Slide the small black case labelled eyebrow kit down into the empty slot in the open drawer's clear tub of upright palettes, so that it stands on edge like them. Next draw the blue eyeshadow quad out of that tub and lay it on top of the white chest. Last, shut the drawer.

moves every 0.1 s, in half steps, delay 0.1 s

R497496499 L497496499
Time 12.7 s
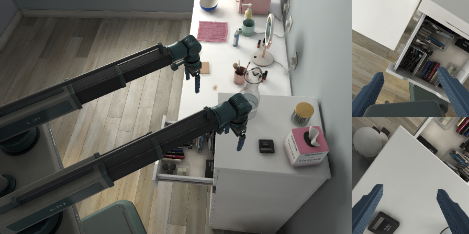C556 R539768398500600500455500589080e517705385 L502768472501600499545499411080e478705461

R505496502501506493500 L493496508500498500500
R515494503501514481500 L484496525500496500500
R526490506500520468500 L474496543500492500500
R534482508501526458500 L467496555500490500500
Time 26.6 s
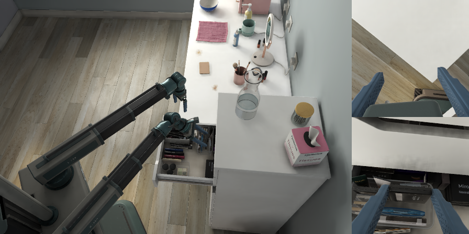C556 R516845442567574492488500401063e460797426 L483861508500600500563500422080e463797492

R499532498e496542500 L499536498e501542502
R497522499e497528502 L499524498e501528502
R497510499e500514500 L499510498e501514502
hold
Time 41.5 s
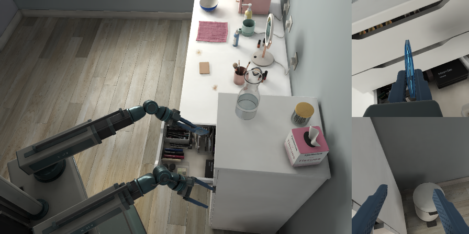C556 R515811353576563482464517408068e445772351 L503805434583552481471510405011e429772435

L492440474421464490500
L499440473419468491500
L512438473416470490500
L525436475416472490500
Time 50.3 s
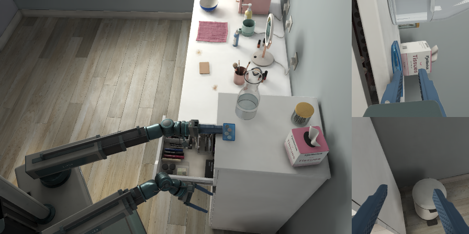C556 R514828352576563482464517408068e445789351 L533785420599493488493400501023e447789421

L415500509503500501500
L402506514506500503483
L397518521514500508500
L402530526521502513500
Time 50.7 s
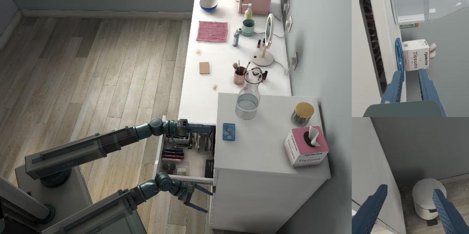C556 R514828352576563482464517408068e445789351 L517786423599495488494400499023e431789422

L407542530526504517500
L411552534524504523500
L413560538521504525500
L416564538516506528500
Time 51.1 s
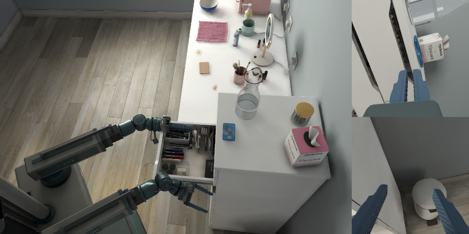C556 R514828352576563482464517408068e445789351 L497794429599508486506402482003e413789427

L419566539512506530500
L420568541509504532500
L421568543503504533500
L422568544499504535500
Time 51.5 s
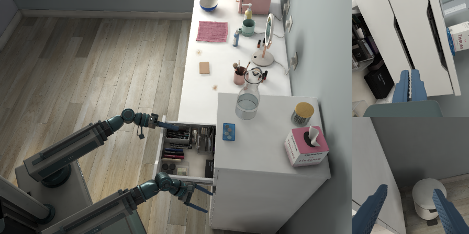C556 R514828352576563482464517408068e445789351 L480808438594530484525407472003e400789433

L420566545497502536500
L416564543496500537500
L415564541492498539500
L417560540491496537500
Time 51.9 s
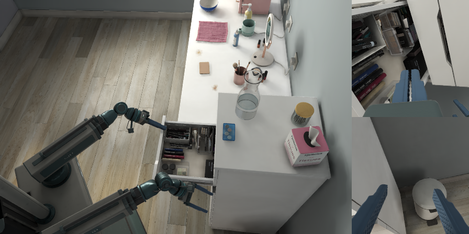C556 R514828352576563482464517408068e445789351 L463822447583553481547416473003e393789442

L429546533493496532500
L448532525493498525500
L473518513496498514500
hold
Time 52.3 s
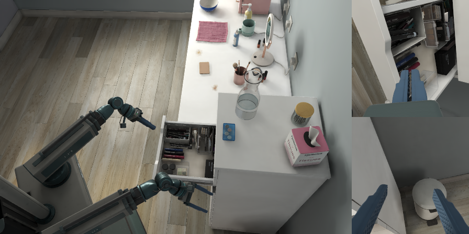C556 R514828352576563482464517408068e445789351 L448832454569569479566428479003e388789449

hold
hold
hold
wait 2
L502498499
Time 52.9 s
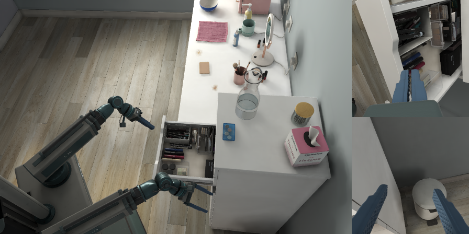C556 R514828353576563482464517408068e445789351 L447833455568571479568429480003e388789449

hold
hold
hold
R499502498 L499502498
R499512498e500514500 L499512498e500514500
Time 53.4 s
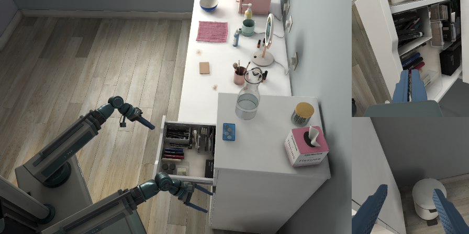C556 R514828353576563482464517408068e445789351 L448833455568571479568429480003e389789449

R499528498e500530500 L499528498e500530500
R497542499e502540499 L497542499e502540499
R498554501e504546500 L497554499e504546500
R500558500e507546501 L499558498e507546501
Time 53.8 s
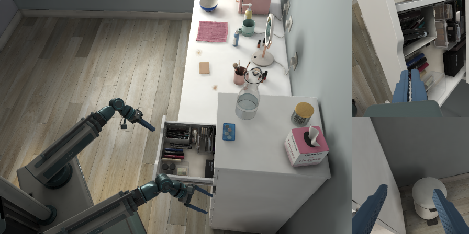C556 R514834352576563482464517408068e445794351 L448839455568571479567429480003e389794449

R499554498e504544500 L499554498e504544500
R499550498e502544499 L500550500e503544501
R497548499e500544500 L498550501e501544502
R499548498e500544500 L500550500e501544502
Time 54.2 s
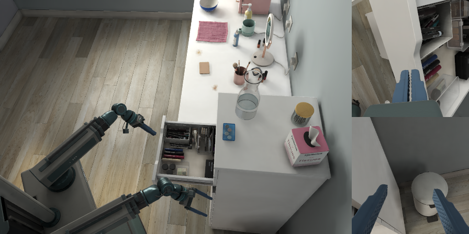C556 R514845352575564482464517408068e446805351 L448850455567572480569430479003e389805449

R499546498e500544500 L497546499e500544500
R499538498e496544500 L499538498e496544500
R498522501e496530500 L499522498e496530500
hold
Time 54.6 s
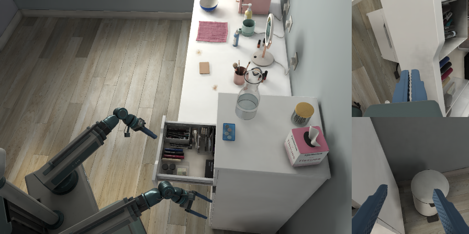C556 R514854352576563482464517408068e446815351 L448859455567571480568429479003e389815449

hold
R499496498
hold
hold
L506498499
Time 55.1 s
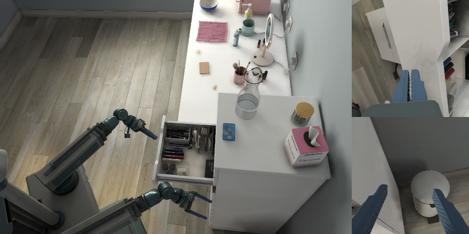C556 R514855353576562482464517408068e445816351 L448860455568570479567429480003e389816449

L514498497
L519498496
L517498497
L517498497
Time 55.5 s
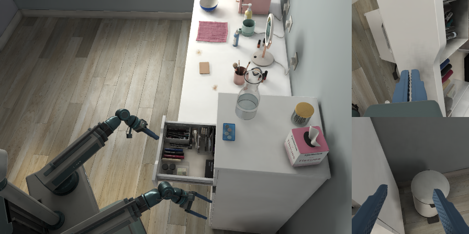C556 R514855352576562482464517408068e445816351 L451860454568570479567429480003e391816449

L517496497
L521496497
L528496496
L538498494
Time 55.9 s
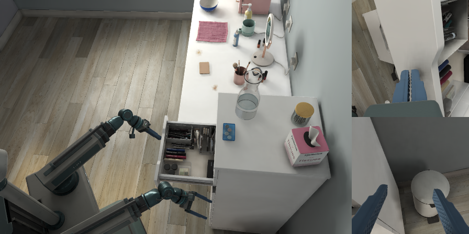C556 R514855353576562482464517408068e445816351 L455860454568570479567429480002e394816449

L549498493
L560498492
L570496490
L582496490
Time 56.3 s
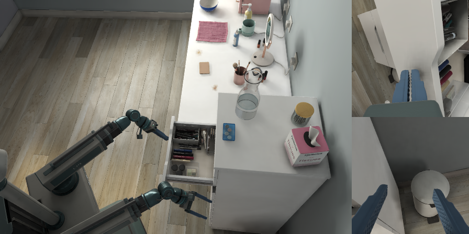C556 R514855352576562482464517408068e445816351 L466860453568571479568429480003e403816449

L593496489
L602496489
L608498487
L609496486
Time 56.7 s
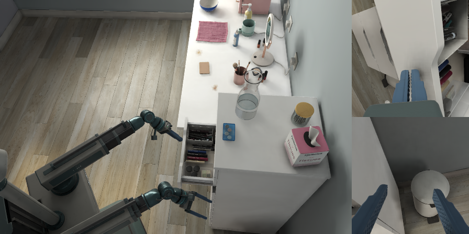C556 R514855352576562482464517408068e445816351 L486860450568571479568429480003e421816449

L608496487
L597496489
L586496490
L575496490
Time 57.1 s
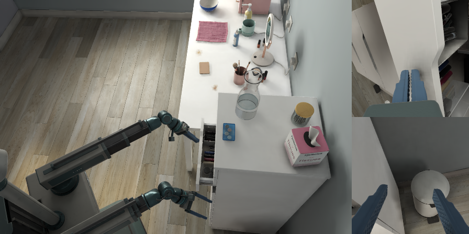C556 R514855352576563482464517408068e445816351 L509860447568571479568429480003e442816449

L564496491
L552496494
L541496495
L529496495
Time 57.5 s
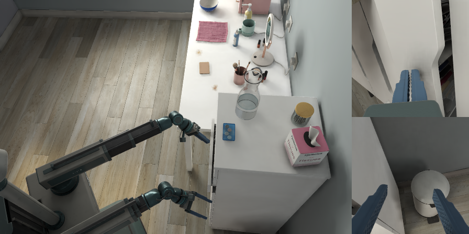C556 R514855352576563482464517408068e445816351 L522860446568571479568429480003e456816448

L519496496
L508496498
L502496499
hold
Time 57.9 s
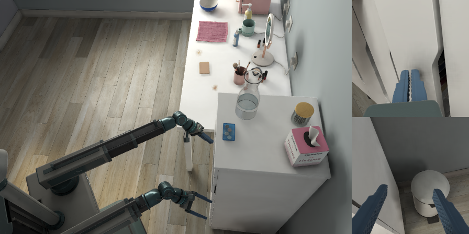C556 R514855352576563482464517408068e445816351 L526860445568570479568429480003e460816448

hold
hold
hold
L497496499
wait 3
L500496500
L502496499
L503496498
L505496497
L506496499
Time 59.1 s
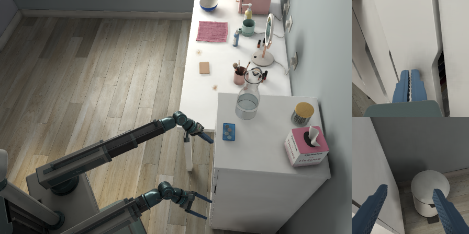C556 R514855352576563482464517408068e445816351 L526860445568570479567429480003e461816448

L505496497
L503496498
L503496498
L504496500
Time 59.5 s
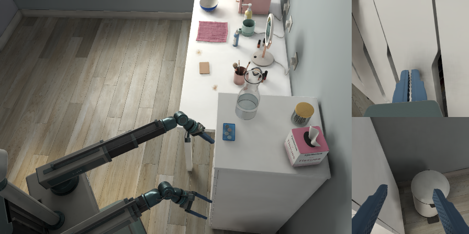C556 R514855353576563482464517408068e445816351 L527860445568570479567429480003e462816448

L506496499
L509496500
L511496499
L500498500
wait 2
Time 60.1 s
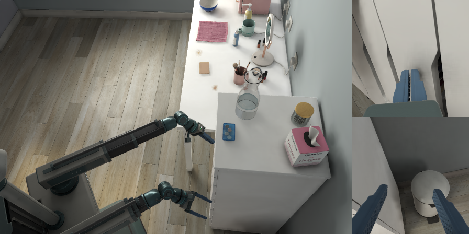C556 R514855353576562482464517408068e445816351 L527860445568571479568429480003e462816448

hold
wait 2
L484496500
L465496504502500499540
L444496506502500499540
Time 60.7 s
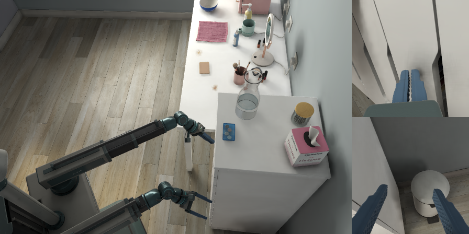C556 R515855352576563482464517408068e445816351 L526860445568571479568429480003e461816448

L435496507500500500540
L431496507500500500540
L433496508500500500540
L446498505500500500540
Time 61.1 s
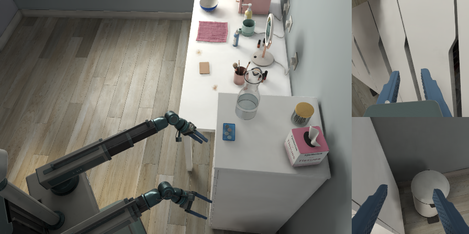C556 R514855352576563482464517408068e445816351 L514860447568570480567429479038e449816448

L461498504500500500527
L478498501
hold
hold
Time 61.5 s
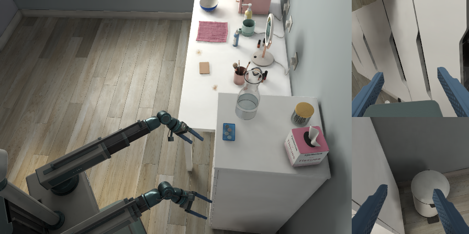C556 R514855352576563482464517408068e445816351 L505860448568570479567429479080e441816448

hold
hold
hold
hold
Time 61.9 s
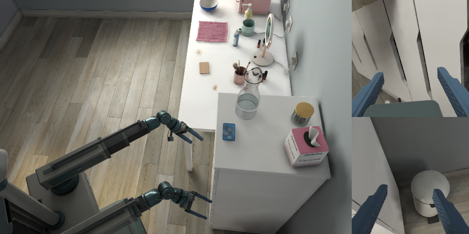C556 R514855353576563482464517408068e445816351 L505860448568570479567429479080e441816449

hold
hold
hold
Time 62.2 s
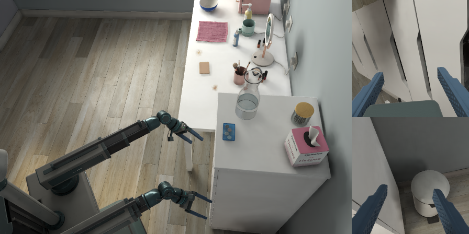C556 R514855353576563482464517408068e445816351 L505860448568570479567429479080e441816449

hold
hold
hold
hold
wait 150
done
